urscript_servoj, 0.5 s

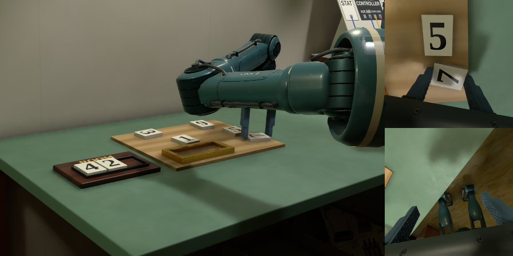R joints 132 10 -100 77 -50 97 -114, 416 4 280, 0 0 -100, 0 -100 0, 110. L joints 72 50 -63 87 77 -102 54, 514 311 26, 0 0 -100, 36 -93 0, 55. Torso joints 259. Base. Camera -773 468 385, 96 0 -27, 1 -100 5
servoj([2.2964, 0.1663, -1.7437, 1.3396, -0.8669, 1.7008, -1.9850]) # right
rq_move(0) # right
servoj([1.2584, 0.8686, -1.1068, 1.5146, 1.3491, -1.7768, 0.9489]) # left
rq_move(127) # left
set_torso([0.259])
set_base([0.000, 0.000, 0.0000])

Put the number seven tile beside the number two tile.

servoj([2.2969, 0.1654, -1.7435, 1.3395, -0.8667, 1.7010, -1.9843]) # right
servoj([1.2930, 0.8956, -1.0825, 1.5362, 1.3782, -1.8302, 0.9282]) # left
rq_move(154) # left
